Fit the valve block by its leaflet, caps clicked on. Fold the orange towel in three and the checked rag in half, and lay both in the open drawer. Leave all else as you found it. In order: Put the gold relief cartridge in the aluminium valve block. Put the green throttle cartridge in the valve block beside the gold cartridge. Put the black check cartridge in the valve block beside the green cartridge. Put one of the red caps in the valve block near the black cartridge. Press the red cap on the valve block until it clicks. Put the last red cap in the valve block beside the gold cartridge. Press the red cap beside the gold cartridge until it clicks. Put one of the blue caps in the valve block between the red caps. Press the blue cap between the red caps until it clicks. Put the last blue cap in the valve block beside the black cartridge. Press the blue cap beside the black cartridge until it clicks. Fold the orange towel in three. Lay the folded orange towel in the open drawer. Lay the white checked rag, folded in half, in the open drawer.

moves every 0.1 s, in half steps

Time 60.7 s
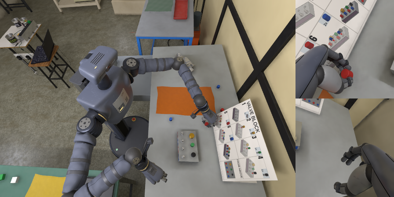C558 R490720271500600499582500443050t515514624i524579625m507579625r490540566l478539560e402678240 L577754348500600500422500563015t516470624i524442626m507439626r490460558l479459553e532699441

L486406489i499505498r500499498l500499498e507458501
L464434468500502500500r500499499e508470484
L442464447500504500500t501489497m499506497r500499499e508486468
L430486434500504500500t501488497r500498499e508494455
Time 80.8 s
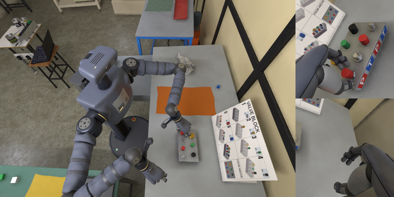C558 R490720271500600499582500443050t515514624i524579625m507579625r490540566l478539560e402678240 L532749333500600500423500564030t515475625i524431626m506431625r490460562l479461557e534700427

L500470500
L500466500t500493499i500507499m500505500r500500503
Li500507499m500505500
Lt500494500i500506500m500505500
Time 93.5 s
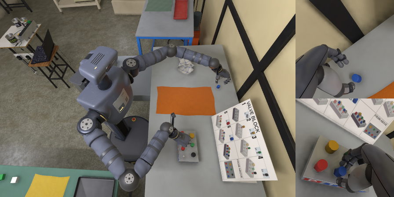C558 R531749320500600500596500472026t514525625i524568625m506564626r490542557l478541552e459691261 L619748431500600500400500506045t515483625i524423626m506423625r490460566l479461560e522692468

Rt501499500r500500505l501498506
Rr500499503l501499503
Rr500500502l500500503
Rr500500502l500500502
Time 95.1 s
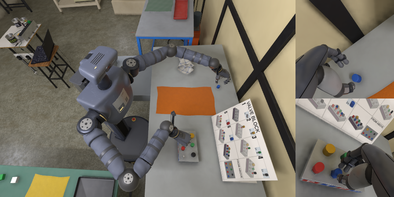C558 R531744320500600500596500472009t515534625i524559626m506558626r490540566l479539560e459688261 L619748431500600500400500506045t515483625i524423626m506423625r490460566l479461560e522692468

Rt500502499i500499499m500499499
Rt500506498i499496499m500496499r500500499l500500499
Rt499502500i500499500m500499500r501500500l500499500
R500504500t500505499i500498500m500498499r500500499l500500499
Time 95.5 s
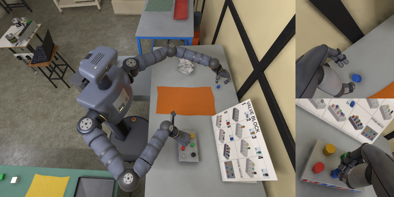C558 R531744320500600500596500472002t515538624i524556625m506555625r490540566l479539559e459688261 L619748431500600500400500506045t515483625i524423626m506423625r490460566l479461560e522692468

R500508500t501510497i499495499m500496498r500500497l500500498
R498516499t500499500i500500501m500501500r500500501l500500501
R497520497l500500501
R495528496t499495502i501503501r500500502
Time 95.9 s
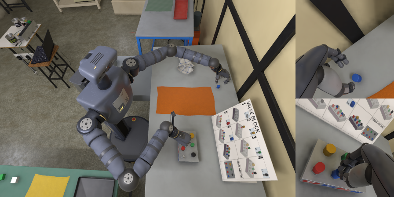C558 R532745320502600500596498472000t516542623i523553625m506555625r490540566l478539559e459689261 L619748431500600500400500506045t515483625i524423626m506423625r490460566l479461560e522692468

R494538495t499495502i501504501m500501501
R495548493t499494502i501505501
R495554493t499493502
R495556493t499492502i501505501
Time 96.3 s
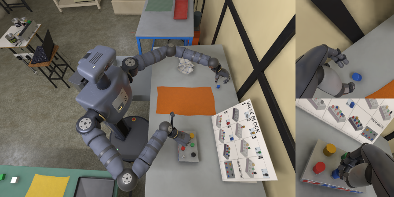C558 R531746320504600500596496472000t516542623i523554624m506556625r490540566l478539559e458690261 L618747431501600500400501506045t515483625i524423626m506423625r490460566l479461560e522692468

Rt499491503
Rt499492502
Rt500500501i500500501m500497499r500500499l501500499
R497550495t500501500i500499500r500500498 L508510496
R498516496t500495501i500505501m500503500e505494504 L510528498
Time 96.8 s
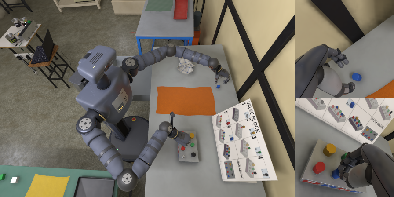C558 R531746320504600500596497472000t516542622i523554624m506556625r490540565l479539559e458690261 L618748431501600500400501506045t515483625i524423626m506423625r490460566l479461560e522692468

R501482498t499483502i502515501m500513500r499500500e504478501 L511548499t500495500i500505500m500504500
R503476500t499476502i501518501m500517500r500500501l500500501e503478500 L508552499m500505500
R500480500t499480501i500517500m500517500e503488503 L500544503m500505500
Rt500489500i499510500r500500501 L496538505t500494499m500501500r500500499l500500499
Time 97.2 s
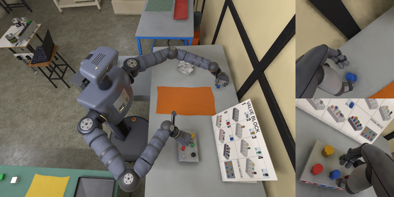C558 R532743320500600500596500472035t515522625i524571625m506572625r490540565l479539559e459687261 L620758431500600500400500506036t515478625i524428626m506428625r490460566l479461560e523696466

Rm500504500 L497536500t500499500m500501500r499500500l501500500
L501526498l501500500
Ll500500501
hold
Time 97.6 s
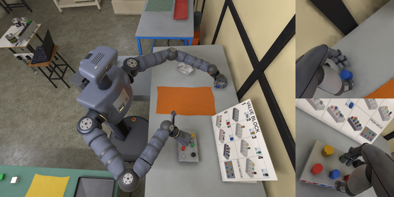C558 R532742319500600500596500472044t515518624i524576625m506576625r490540566l479539559e459687261 L620764431500600500400500506034t515477625i524428626m506429625r490460566l479461560e523698464

Lt500495500i500505500m500504500r501500500
Lt500494500m500505500
Li500506500m500505500
Lt500495500i500506500m500505500l500500499
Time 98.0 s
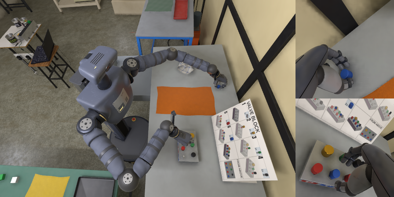C558 R532742319500600500596500472044t515517624i524576625m506576625r490540566l479539559e459687261 L620764431500600500400500506024t515472625i524433626m506433625r490460566l479461560e523697465

Lt500495500i500506500m500505500
R499500502 Li500506500m500505500
Lt500500499i500506500m501500500
Li500506500
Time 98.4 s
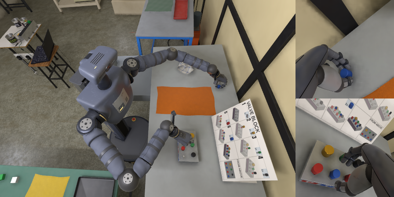C558 R531742320500600500596500472044t515517624i524576625m506576625r490540566l479539559e459687261 L620763431500600500400500506016t515470625i524440626m506437626r491460566l478461559e523697465

Lt500496499i500501499m500502499
Lt501490498i499502499m499505499r500500498l501500499
Lr500500497l501500497
Lt501490498i499504499
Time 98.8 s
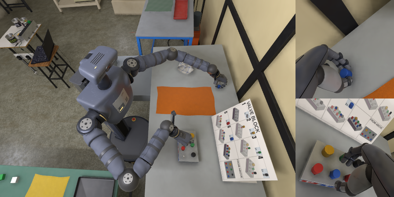C558 R531742320500600500596500472044t515517624i524576625m506576625r490540566l479539559e459687261 L620763431500600500400500506015t515468624i524440626m506437626r491460565l479461558e523697465

Li499505498m500505498r500500497l501500497
Lr500500497
Ll500500498
R497496495 L500492500t501490497r499500497l500500498
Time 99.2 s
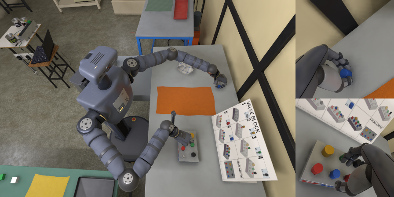C558 R532742320500600500596500472044t515517624i524576625m506576625r490540566l479539559e459687261 L620764431500600500400500506014t515468625i524441625m506437625r491460561l479461555e523697465

R479480472500504500500 L500454500l500500498
R458466447500508500500 L498412499m500505498r500500497l500499498
R442470426500512500500 L490394490500502500500r500499498l500499498
R434482417500512500500e419486447 L480400474500504500500t500489497r500499498
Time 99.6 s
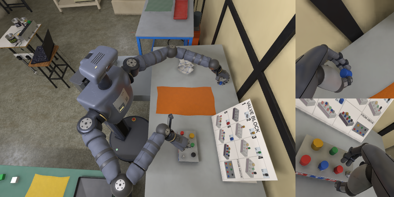C558 R524737310500600500594499467044t515517624i524576625m506576625r490540566l479539559e450685254 L619748431500600500400500507014t515468624i524441625m506437625r490460558l479460552e522692467

R433490414502512501500e410486449 L464436447500508500500m500506498l500499499e493476515
R435490415502514501500e407492452 L450472423500512500500r500499499e494486511
R435490415500514500500e404492460 L441494411500514500500t501488497l500499499e500494503
R435490415499512502500 L441500408499514502500i499505498m499507497r500499499l500499499e504496495
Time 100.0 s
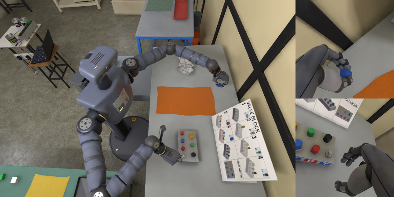C558 R510735291501600500591500458044t515517624i524576625m506576625r490540566l479539559e429682244 L609740416501600500401501514014t515468624i524441625m507437626r490459557l478459551e521689470

R435488415499512502500 L438500408499516502500r499499499
R435488415500514500500 L438500408500516500500r499499499
R433490414500514500500 L440502409500514500500r500498499
R433490414500514500500 L440502409499514502500
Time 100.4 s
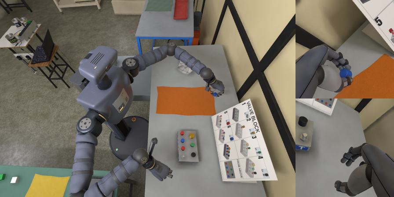C558 R495733273501600500586500449044t515517624i524576625m506576625r490540566l479539559e406682240 L596740396501600500403501525014t515468625i523441625m506437625r490458556l478458551e523690467

R434490417499514502500 L441502408499514502500
R434490417499512502500 L440502409500514500500
R435490415500512500500 L440500409500514500500e521502458
R438490421500512500500 L440500409500514500500e522498454
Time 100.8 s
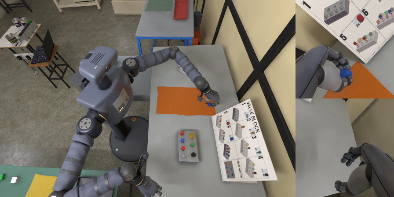C558 R481730255500600500581500441044t515517624i524576625m506576625r490540566l479539559e384682242 L583740376500600500406501535014t515468625i523441625m506437625r490457555l478458551e527691460

R463494451500508500500 L440500409500514500500e523500447
R488498483 L440502409499516502500
L443502409499516502500
L443502409500514500500
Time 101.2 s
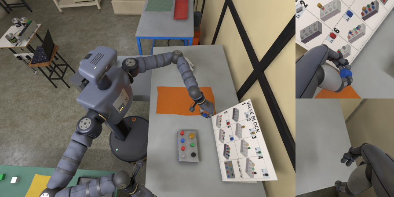C558 R476730248500600500579500438044t515517624i524576625m506576625r490540566l479539559e377682244 L570740356500600500411500546014t515468625i523441625m506437625r490457555l478458550e531692448

L440500409500514500500
L437500410500514500500e514502426
L439502411500514500500e511500424
R499500502 L441500411500514500500e508500421
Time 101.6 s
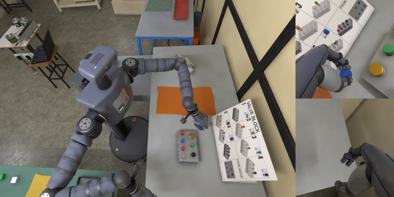C558 R476729248500600500579500438044t515517624i524576625m506576625r490540566l479539559e377682244 L558740339500600500416500554014t515468625i523441625m506437625r490457555l478458550e535693432

L441500411500514500500
L440500409500514500500
L438500408499514502500
L440502409500514500500e489498416
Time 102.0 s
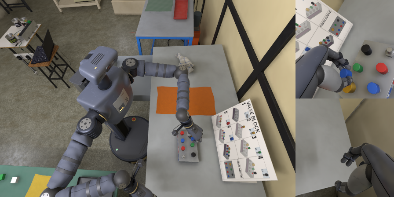C558 R476729248500600500579500438044t515517624i524576625m506576625r490540566l479539559e377682244 L544741317500600500423500563014t515468625i523441625m506437625r490457555l478458550e534694414

L440502409498514499500
L443502412498514499500
L450514425500512500500
L462522443500508500500
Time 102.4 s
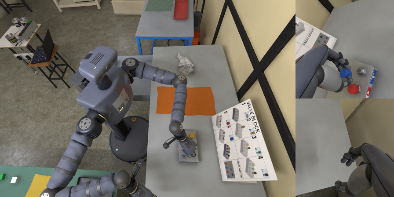C558 R476730248500600500579500438044t515517624i524576625m506576625r490540566l479539559e377682244 L532742298500600500429500571014t515468625i523441625m506437625r490457555l478458550e530695396

L480518471
L494506492497502500500
hold
hold
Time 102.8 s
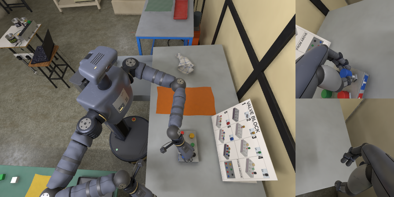C558 R476730248500600500579500438044t515517624i524576625m506576625r490540566l479539559e377682244 L529744294500600499431500572014t515468625i523441625m506437625r490457555l478458550e528697392

hold
hold
L500506503
L499512504
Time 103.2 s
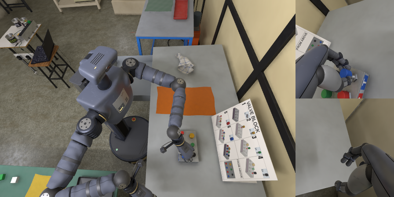C558 R476730248500600500579500438044t515517624i524576625m506576625r490540566l479539559e377682244 L529745294500600499431500572014t515468625i523441625m506437625r490457555l478458550e528697393

L500516503
L500518500
L500518500e500500500
L500518500e500500497
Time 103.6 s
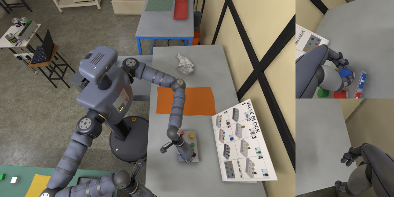C558 R476730248500600500579500438044t515517624i524576625m506576625r490540566l479539559e377682244 L529748295500600499431500572014t515468625i523441625m506438625r490457555l478458550e528698393

Le498506499
hold
hold
hold
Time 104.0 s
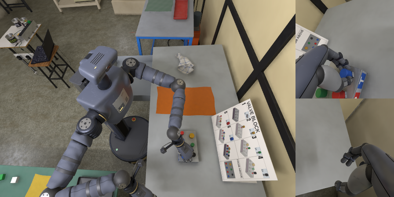C558 R476729248500600500579500438044t515517624i524576625m506576625r490540566l479539559e377682244 L529750295500600499431500572014t515468625i523441625m506438625r490457555l478458550e528699393

Lt500494498i500502499m500504498
Lt499500500i500501500m500501500
Lt500502500i500498500m500498500
Lt500502500i500497500m500497500
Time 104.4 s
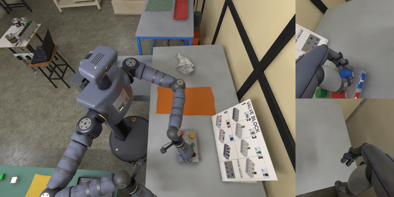C558 R476730248500600500579500438044t515517624i524576625m506576625r490540566l479539559e377682244 L529750295500600499431500572016t515470625i524441625m506437625r490457555l478458550e528699393

Lt500503500i500496500m500496500
Lt500506500i500492500m500494500r500501502l500501501
Lm500496500r500504504l501502505
Lr500501505l500501504
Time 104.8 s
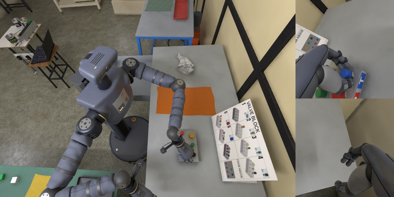C558 R476730248500600500579500438044t515517624i524576625m506576625r490540566l479539559e377682244 L529750295500600499431500572028t515475625i524433625m506431625r490458557l478459552e528699393

Lr500501503l501502504
Li500499500r499499505l500501504
L500490500t501495499m500501500r500501506l501501505
L500472500t501489498i500503500m500503499r500500503l500500502
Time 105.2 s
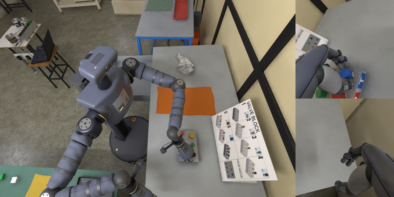C558 R476730248500600500579500438044t515517624i524576625m506576625r490540566l479539559e377682244 L529749295500600499431500572030t515475625i524431625m506431625r490459564l478461558e528699393

L500468500t500494500m500505500r500501502l500500502
L502482501t500497500i500504500
Lt500499501i500504501m500504501
L499500502t500497500i500504500m500505500
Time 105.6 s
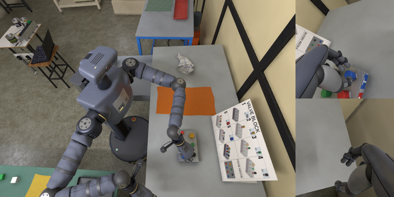C558 R476730248500600500579500438044t515517624i524576625m506576625r490540566l479539559e377682244 L529745295500600499431501572018t515469624i524435625m506436625r490460566l478461560e529697393

Lt500497500i500505500m500505500l501500500
Lt500496500i500506500m500505500
L500500500t500496500i500505500m500505500
Lt500500499i500501500m500501500
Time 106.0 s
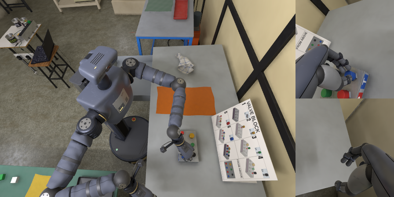C558 R476730248500600500579500438044t515517624i524576625m506576625r490540566l479539559e377682244 L529745295500600499431501572010t515465624i524441626m506440626r490460566l479461560e529697393

Lt500496498i499501499m500503498r500499499l500500499
Lt500496498r500499498l500500498
Li500501499m500503498r500500497l500500497
Lt500497499i500502499m500502499r500500497
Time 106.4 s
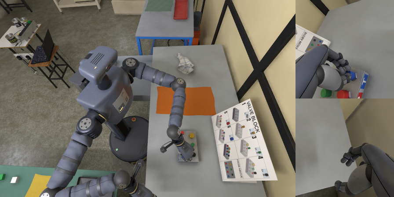C558 R476730248500600500579500438044t515517624i524576625m506576625r490540566l479539559e377682244 L529745295500600499431500572003t515460622i523443625m506443624r490460564l479461558e529697393

Lt500497499m500502499r500500497l501499498
Lt500505502i500497501m500498501r500500503l500500503
Lt500500501i500499500m500500501r500500503l500500502
Lt501493498i500503499m500503499r500499500l500500499
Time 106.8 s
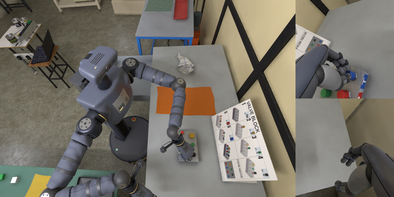C558 R476730248500600500579500438044t515517624i524576625m506576625r490540566l479539559e377682244 L529745295500600499431500572004t515462623i523442625m506443624r490460565l479461559e529697393

Lt500501501i501501501m500501501r500500502l500500501
Lt500501500i500499500m501500500r500500501
Lt500496499i499502499m500502499r500500499l501500500
Lt500501500i500501500m500501500r500500501l501500501
L500502500t500496499i500503500m499503499r500500499l500500499
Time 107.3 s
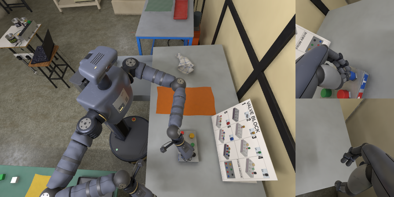C558 R476730248500600500579500438044t515517624i524576625m506576625r490540566l479539559e377682244 L529745295500600499431500572000t516458622i523445624m506446624r490460565l479461559e529697393

L500506500t501491497i499505499m499505498r500500497l500500498
L500512500t501489496i499506498r500500497l501500497
L500518503t500504501i500499500m501498501r500500502l500500501
L503528505t500501501i500501500m501499501r500500502l500500501
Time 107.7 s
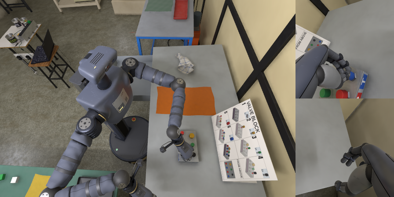C558 R476729249501600500579499438044t515517624i524576625m506576625r490540566l479539559e377682244 L529746295500600498431501572000t516456622i523445624m506449622r490460564l479461558e528698393

L505536504r500499499l500499499
L506544505t499499500m500499501r500500497
L506554505504498501500t499498500i499503499m500500501r500500497l501499498e497516500
L506560505t500497499i499504498m500501500r500500497l500499498
